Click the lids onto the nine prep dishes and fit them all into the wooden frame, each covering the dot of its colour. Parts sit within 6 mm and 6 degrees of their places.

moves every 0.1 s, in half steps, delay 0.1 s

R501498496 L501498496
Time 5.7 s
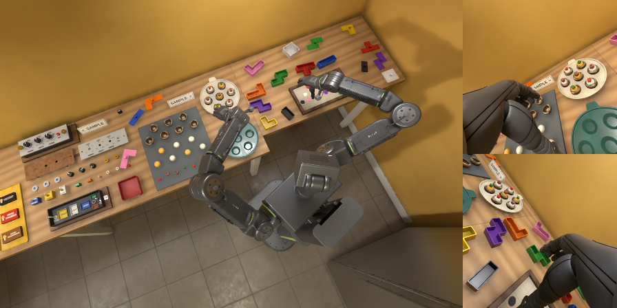C574 R577786408500600500432500574080t513490603i518589604m503590605r489590602l476588586e651729346 L479768366500600500568500426081t513510603i518411604m503410605r489410602l476412586e466714278

R502500499500502500500
R509502506497506503500e505514505
R518510517494514507500e514532510
R529520532491526512500e524558518 L499500498
R538536547486536513500e528580528
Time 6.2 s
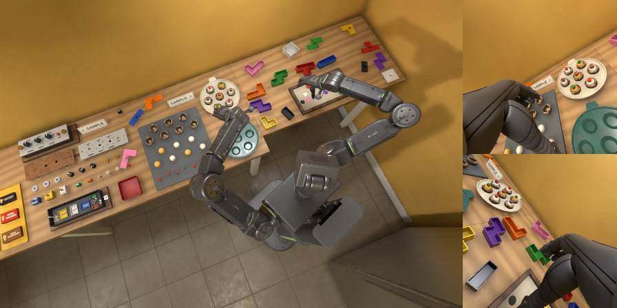C574 R578786410498600498435500576080t513490603i518589604m503590605r489590602l476588586e652731347 L479768366500600500568500426081t513510603i518411604m503410605r489410602l476412586e467714278

R539554557482544516500e523598539
R530570563478548513500e511612554
R514584567475550510500e496616567
R491588570476550504500e473614584
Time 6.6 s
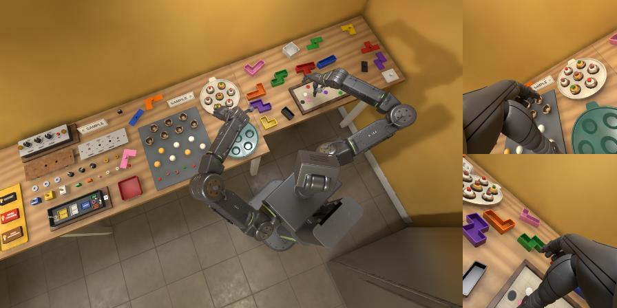C574 R584795419487599490454504589080t513490603i518589604m503590605r489590602l476588586e656747352 L479768366500600500568500426081t513510603i518411604m503410605r489410602l476412586e466714278

R471586573480550497500e454600594
R453570575486548488500e435576597
R444548575494546482500
R444522575504544476500e412530589
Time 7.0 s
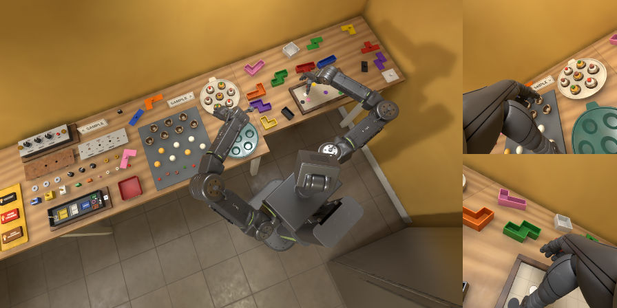C574 R581809431482596481482516597080t513490603i518589604m503590605r489590602l476588586e650764367 L479768366500600500568500426081t513510603i518411604m503410605r489410602l476412586e466714278

R451496572515542475500e413502577 Le499498504
R460474568521538474500e419482562 Le499500504
R472458561527534476500e428470548
R483450551526528480500e441470537
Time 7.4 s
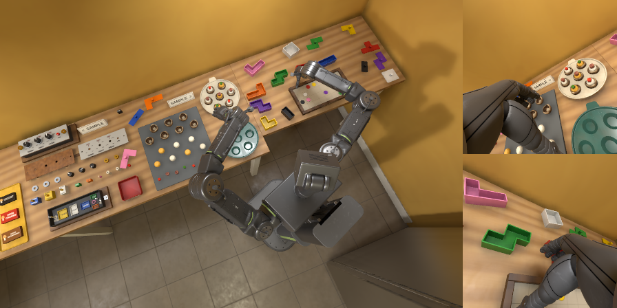C574 R572812444491599487507514599080t513490603i518589604m503590605r489590602l476588586e636767380 L479768366500600500568500426081t513510603i518411604m503410605r489410602l476412586e466714278

R490462533520518486500e462476521
R496478516
R499490504505504497500
hold
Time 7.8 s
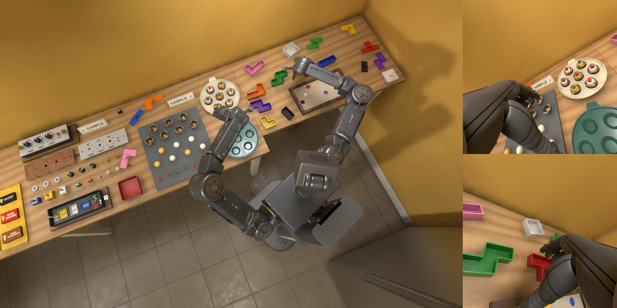C574 R570805452500600499521501598080t513490603i518589604m503590605r489590602l476588586e628763385 L479768366500600500568500426081t513510603i518411604m503410605r489410602l476412586e466714278

hold
hold
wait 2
R500496494
hold
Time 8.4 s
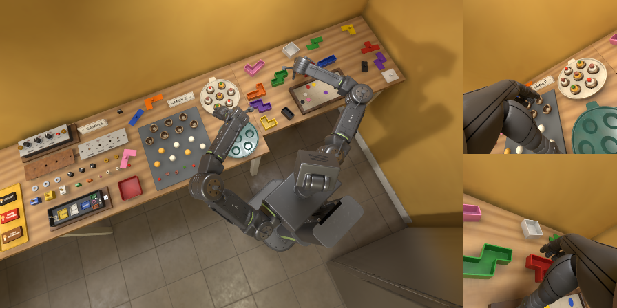C574 R570805452500600500522500598080t513490603i518589604m503590605r489590602l476588586e628762385 L479768366500600500568500426081t513510603i518411604m503410605r489410602l476412586e466714278

hold
hold
L495502488500502500500
L489506477500506500500
L476512455500512500500
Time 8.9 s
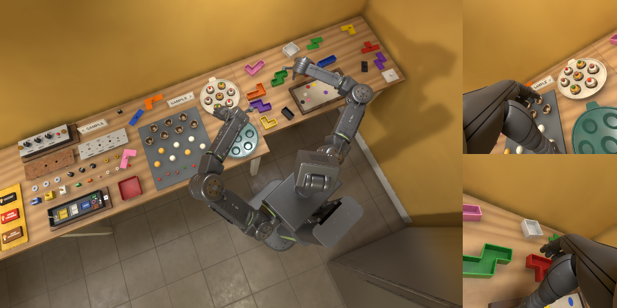C574 R570805452500600500522500598080t513490603i518589604m503590605r489590602l476588586e628762385 L479768366500600500567500426081t513510603i518411604m503410605r489410602l476412586e466714278

L465518434500516500500
L450526409500522500500e441522405
L442532393500528500500e434532383
R501496496 L437536381500532500500e434548368
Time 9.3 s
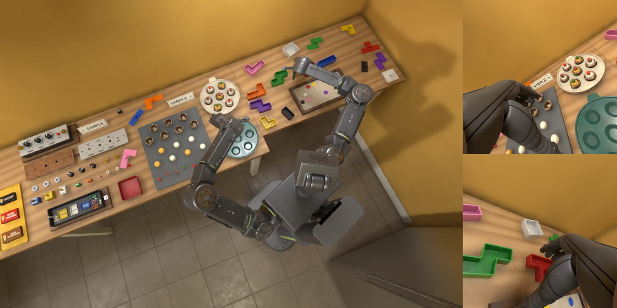C574 R570805452500600500522500598080t513490603i518589604m503590605r489590602l476588586e628762385 L474771356500600500561500421081t513510603i518411604m503410605r489410602l476412586e459717267

L435538379500532500500e438562361
L433540378500532500500e449576357
L433540378498532500500e461588356
L433540378498532500500e474600355
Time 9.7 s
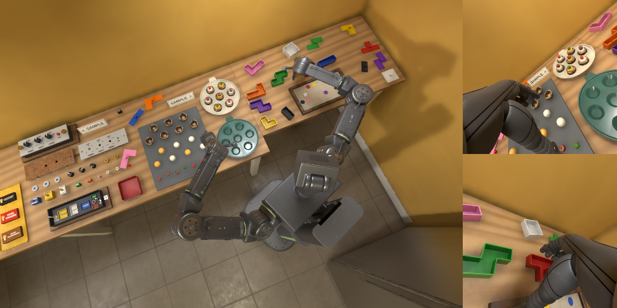C574 R570805451500600500522500598080t513490603i518589604m503590605r489590602l476588586e628762385 L463778336500600501545501410081t513510603i518411604m503410605r489410602l476412586e448726243

L434538376498532500500e490610359
L432538376498532500500e505618365
L433538378498534500500e518624379
L431540378498534500500
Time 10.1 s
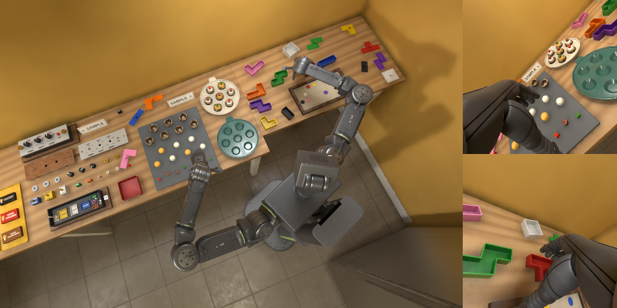C574 R570805451500600500522500598080t513490603i518589604m503590605r489590602l476588586e628762385 L451785316500600501527501404081t513510603i518411604m503410605r489410602l476412586e445745218

L433540378498534500500
L432540376498532501500
L434540376498532501500
L431538378498532501500
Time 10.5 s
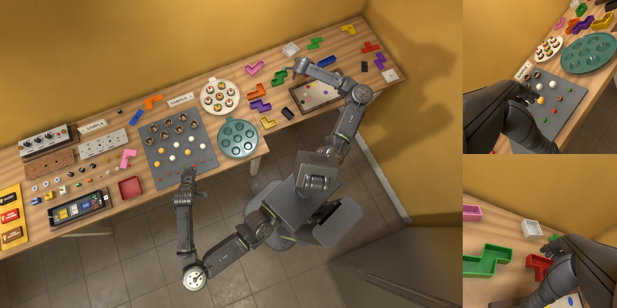C574 R570805451500600500522500598080t513490603i518589604m503590605r489590602l476588586e628763385 L440792295500600501507501400081t513510603i518411604m503410605r489410602l476412586e451766200

L433538378498532500500e546540454
L433538378498532500500e540518463
L435538381498532500500e532496469
L440532392498530500500e522488479
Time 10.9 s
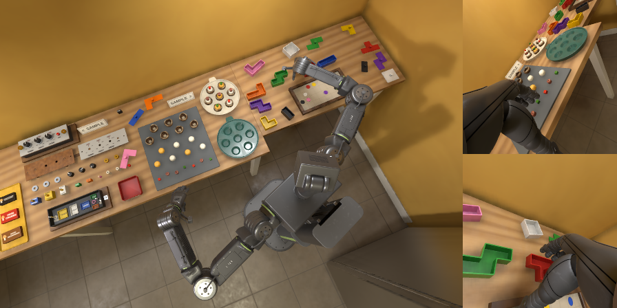C574 R570805451500600500522500598080t513490603i518589604m503590605r489590602l476588586e628762385 L428799275500600501488501401081t513510603i518411604m503410605r489410602l476412586e460776191

L448528409498526501500e515470483
L463520433498518501500e506468491
L476512455498512501500e503474495
L487504476e500484498
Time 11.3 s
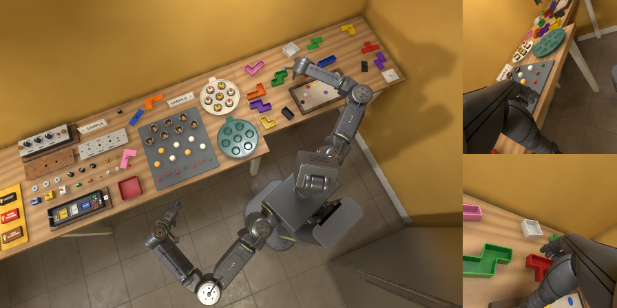C574 R570805451500600500522500598080t513490603i518589604m503590605r489590602l476588586e628762385 L419804258500600501472501404081t513510603i518411604m503410605r489410602l476412586e464773188

hold
hold
L500498500500500500500
hold
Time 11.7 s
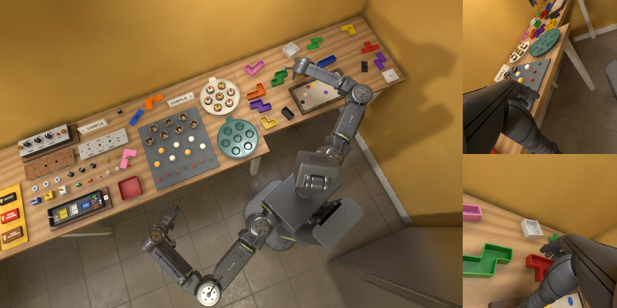C574 R570805451500600500522500598080t513490603i518589604m503590605r489590602l476588586e628762385 L417805256500600500470500405081t513510603i518411604m503410605r489410602l476412586e464771188

hold
L502500499 B503503502
B507509504
B513516508
B518523511
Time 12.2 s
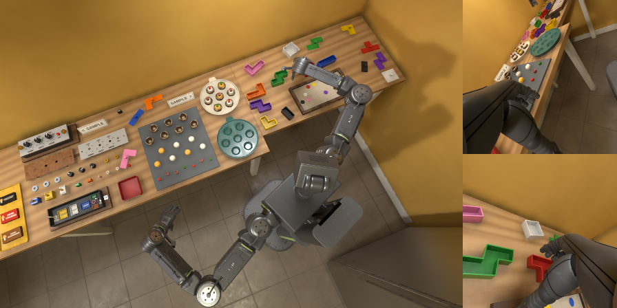C574 R568805451500600500521500598080t513490603i518589604m503590605r489590602l476588586e626762385 L416804255500600500470500404081t513510603i518411604m503410605r489410602l476412586e462771187

B523530514
B528536517
B532541520
B535546522
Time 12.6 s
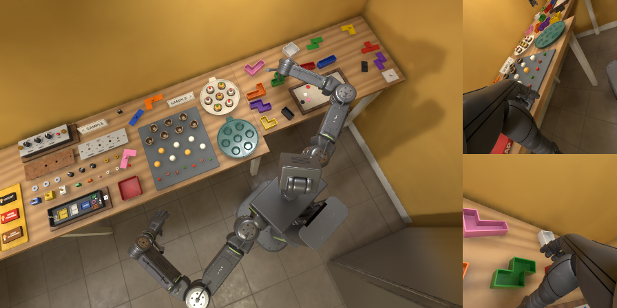C574 R546805450500600500517500598080t513490603i518589604m503590605r489590602l476588586e607762386 L402805248500600500474500403081t513510603i518411604m503410605r489410602l476412586e451771182

L499500498 B538550524
B541554526
B543557527
B545559528
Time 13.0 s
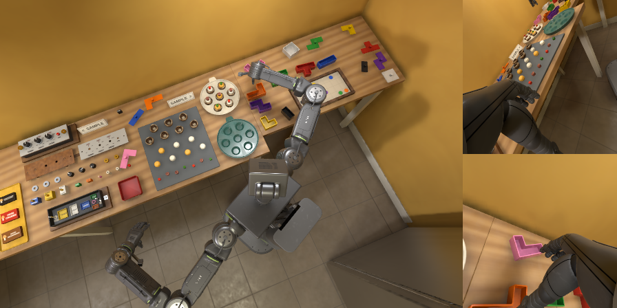C574 R509805446500600500511500599080t513490603i518589604m503590605r489590602l476588586e574762387 L379805235500600500481500402081t513510603i518411604m503410605r489410602l476412586e432771172

B545560529
B545560529
B545559528
B544557527
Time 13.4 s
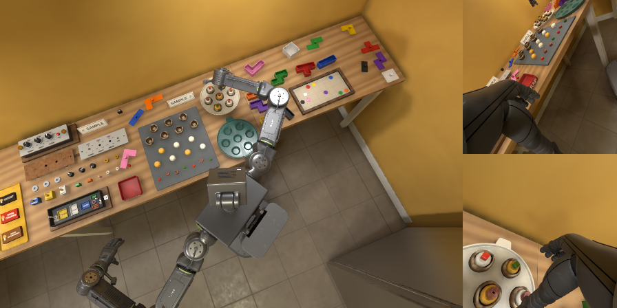C574 R464805438500600500503500600080t513490603i518589604m503590605r489590602l476588586e534762384 L351805216500600500489500401081t513510603i518411604m503410605r489410602l476412586e410771158

B542555527
B540552525
B538549523
B534544521
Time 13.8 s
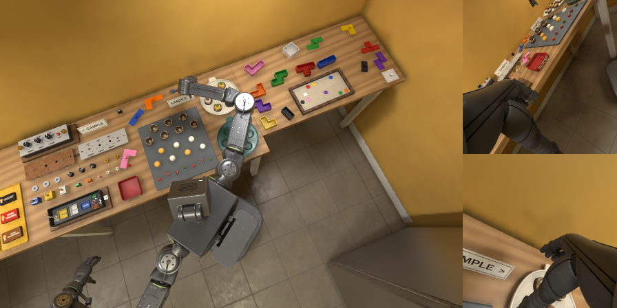C574 R423805427500600500495500600080t513490603i518589604m503590605r489590602l476588586e497762378 L328805197500600500496500400081t513510603i518411604m503410605r489410602l476412586e391771144

B529539519
B525532516
B521526513
B516520510
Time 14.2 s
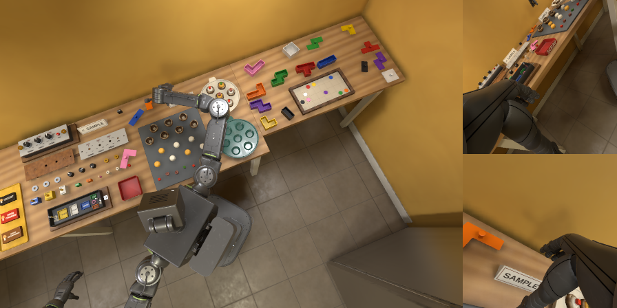C574 R394805416500600500490500599080t513490603i518589604m503590605r489590602l476588586e471762372 L311805182500600500502500400081t513510603i518411604m503410605r489410602l476412586e377771133

B510514506
B505506503
hold
hold
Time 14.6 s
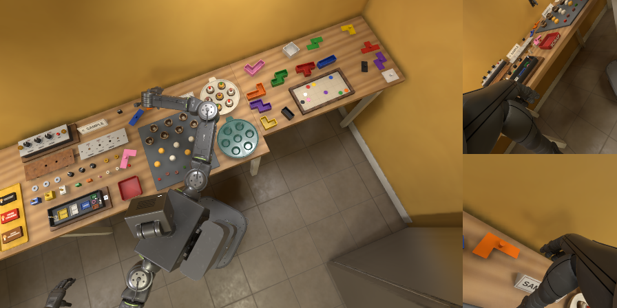C574 R383805412500600500487500599080t513490603i518589604m503590605r489590602l476588586e461762370 L305805177500600500504500400081t513510603i518411604m503410605r489410602l476412586e372771129

hold
hold
hold
hold
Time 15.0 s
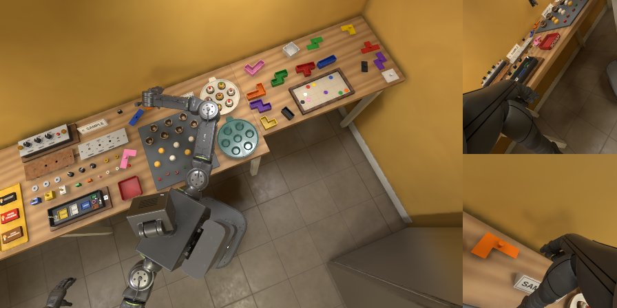C574 R384805413500600500487500599080t513490603i518589604m503590605r489590602l476588586e461762370 L306805177500600500504500400081t513510603i518411604m503410605r489410602l476412586e372771129

hold
hold
R494502507500504500500t500504501i500496501m500496500r500496500l500497502
R482508516500510500500t500510501i500490501m500490500r500490500l500493504
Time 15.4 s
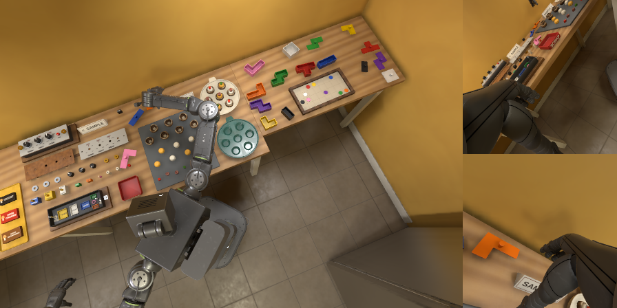C574 R384805413500600500487500599080t513490603i518589604m503590605r489590602l476588586e461762370 L306805177500600500504500400081t513510603i518411604m503410605r489410602l476412586e372771129

R461518534500522500500t500511501i500487501m500488500r500488500l500491504e433484506
R442526550500534500500t500512500i500488500m500488500r500488500l501490504e394474505
R425532568500544500500t500511500i500489500m500488500r500488500l501491503e357470495
R417534576502550500500t500512500i500489500m500488500r500488500l500490501
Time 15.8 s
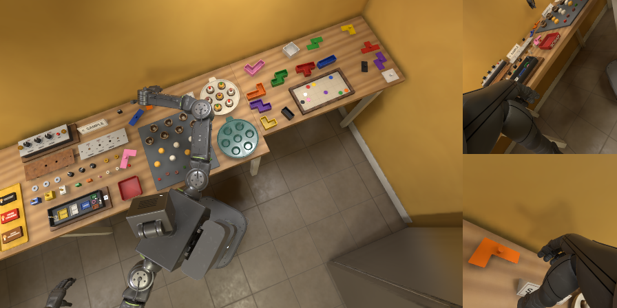C574 R378808418500600499498501600063t513501605i518576606m503578605r490578602l477578590e451760371 L306805177500600500504500400081t513510603i518411604m503410605r489410602l476412586e372771129

R423534569504546501500t500513500i500489500m500488500r500488500l500487501
R439538555504538501500t500504500i500499500m500499500r500494500l500494500
R463552532504524501500t501517497i500492499m500496499r500495500l500495500
R482564516t500501500i500496500m500496500r500497500
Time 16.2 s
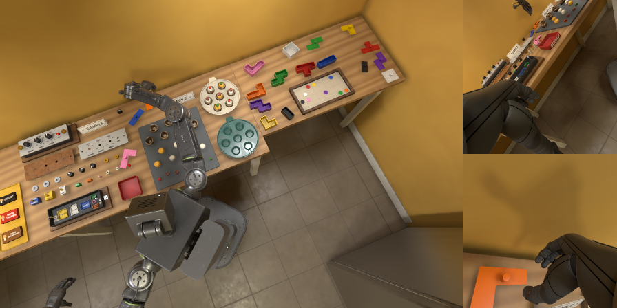C574 R365814430500600499525501597037t513514605i518564606m503565605r490564602l477565592e424761367 L305805177500600500504500400081t513510603i518411604m503410605r489410602l476412586e372771129

R494562507502504500500t500503500m500495500r500497500l500497500
R499548504t500499501i500499500m500500501
R502528500t501516496i500491498m500497499
Rt499500500i500499500m500498500
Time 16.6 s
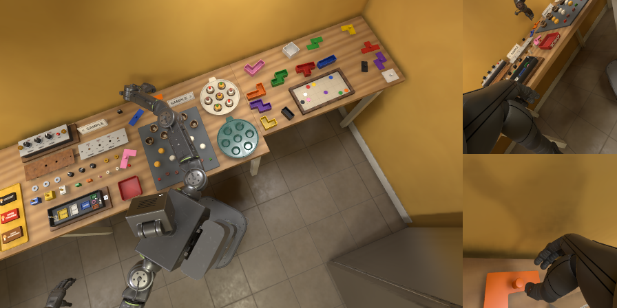C574 R362824432500600500530500595029t513519604i518560605m503562605r490561602l477563592e415767364 L306805177500600500504500400081t513510603i518411604m503410605r489410602l476412586e373771129

Rt500497501
Ri500505501
hold
Rt500498500
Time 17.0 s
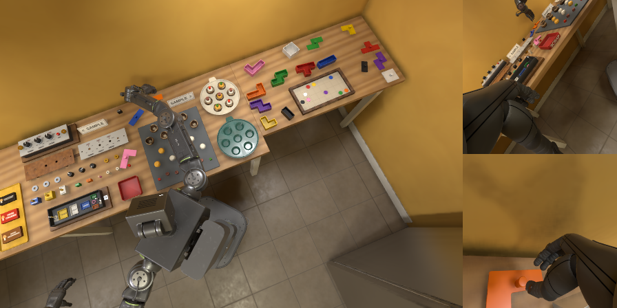C574 R362825432500600500530500595027t513520605i518559605m503560605r490561602l477562592e415768364 L306805177500600500504500400081t513510603i518411604m503410605r489410602l476412586e373771129

hold
R504500501
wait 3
Rt500501500r500494500l500494500
Rr500486497l501485498
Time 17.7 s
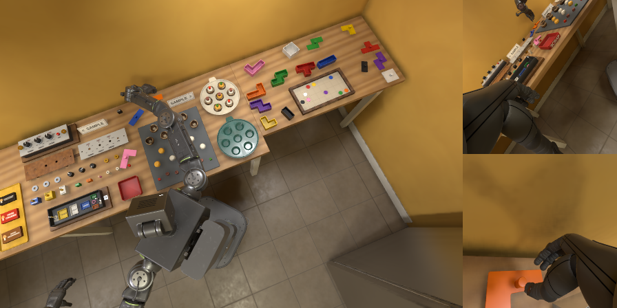C574 R362826432500600500530500595029t513518605i518560605m503560605r490561602l477562592e415768364 L306805177500600500504500400081t513510603i518411604m503410605r489410602l476412586e373771129

Rr500484494l501485498
Rr501485493l503486496
Rr502486492l505487495
Rr502487491l505488494
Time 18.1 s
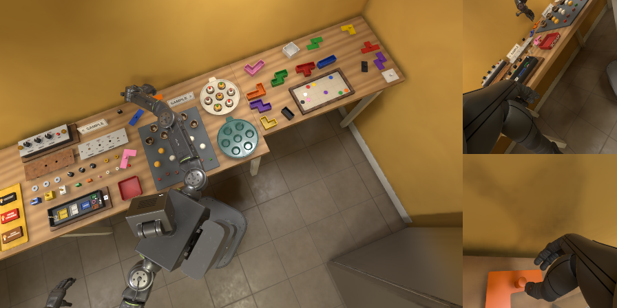C574 R362826432500600500530500595028t513519605i518560605m503560605r490544597l478546590e415768364 L306805177500600500504500400081t513510603i518411604m503410605r489410602l476412586e373771129

Rr501488490l504489493
Rr501489489l504490492
Rr501490488l504491492
Rr501493489l504494492
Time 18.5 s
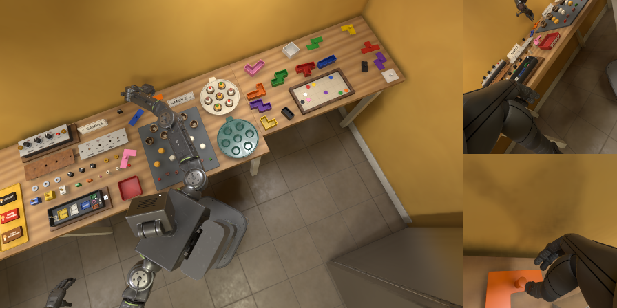C574 R362826432500600500530500595028t513520605i518560605m503560605r492529586l483532582e415768364 L306805177500600500504500400081t513510603i518411604m503410605r489410602l476412586e373771129

Rr501496491l503497494
Rr501498493l503499495
Rr500499494l502499495
R502502499r500500494l502499495
